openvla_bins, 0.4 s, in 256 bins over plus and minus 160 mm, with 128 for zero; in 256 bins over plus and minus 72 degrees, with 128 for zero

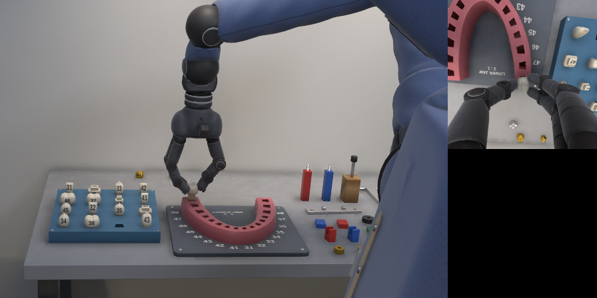R -69 75 1558, -7 95 30, -98 -2 -19, 17, tips 0 -20 177, 15 19 178, -15 20 178. Base. Camera 1420, 7 -95 -30

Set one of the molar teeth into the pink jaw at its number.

127 135 130 128 128 128 4 128 128 128 128 128 128 128 128 128 128 128 128
